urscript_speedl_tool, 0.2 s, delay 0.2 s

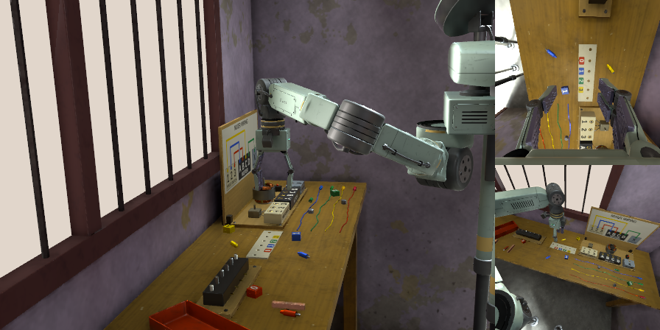R 56 374 1468, -1 100 -2, -97 -1 25, 70. Base. Camera 556, -1 21 98, 100 4 0

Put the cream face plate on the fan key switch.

speedl(in_tool([-0.024, 0.042, 0.166, 0.01, -0.01, 0.04]), a=5)
rq_move(107)
set_base([0.000, 0.000, 0.00])
